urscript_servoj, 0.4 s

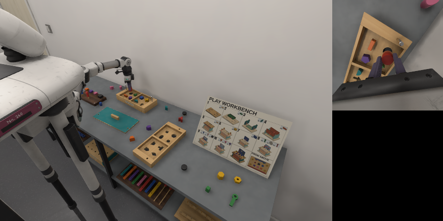R joints -35 98 106 56 75 81 -133, 902 86 907, 0 0 -100, 92 40 0, 30. Torso joints 656. Base. Camera -196 -659 1651, 74 29 -61, 35 -94 -3
servoj([-0.6027, 1.7054, 1.8432, 0.9860, 1.3065, 1.4212, -2.3277])
rq_move(185)
set_torso([0.656])
set_base([0.000, 0.000, 0.0000])

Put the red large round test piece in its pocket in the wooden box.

servoj([-0.5962, 1.6803, 1.8558, 0.9787, 1.3184, 1.3983, -2.3275])
rq_move(208)
